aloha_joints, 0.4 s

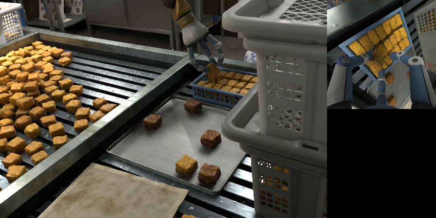R joints 73 29 50 109 10 67 -59, 414 -95 101, 0 56 -83, 87 42 28, 45, tips 0 -31 146, 26 15 145, -27 16 146. Torso joints 387. Base. Camera 1372 419 590, -68 -52 -51, -56 82 -10
[1.276, 0.505, 0.873, 1.900, 0.167, 1.168, -1.029, 0.32, 0.000, -0.031, 0.146, 0.026, 0.015, 0.145, -0.027, 0.016, 0.146, 0.387, 0.000, 0.000, 0.000]

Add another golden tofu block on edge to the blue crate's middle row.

[1.104, 0.309, 0.831, 2.042, 0.001, 0.958, -0.808, 0.29, 0.000, -0.029, 0.146, 0.025, 0.015, 0.145, -0.024, 0.014, 0.146, 0.387, 0.000, 0.000, 0.000]
